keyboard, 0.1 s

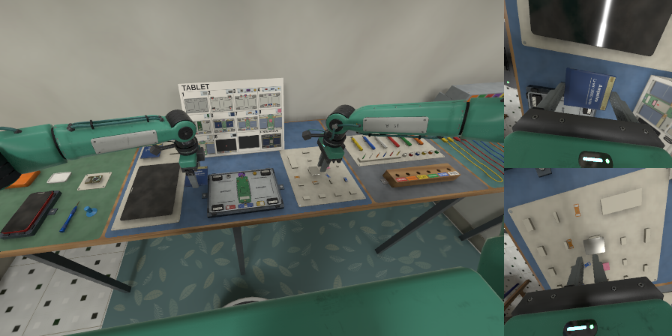R 270 530 493, 0 100 0, -8 0 100, 18. L -203 518 444, -1 100 1, -13 -1 99, 90. Base. Camera 573, 0 74 67, 100 0 0

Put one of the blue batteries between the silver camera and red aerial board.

L> d21 f2 s6 x2
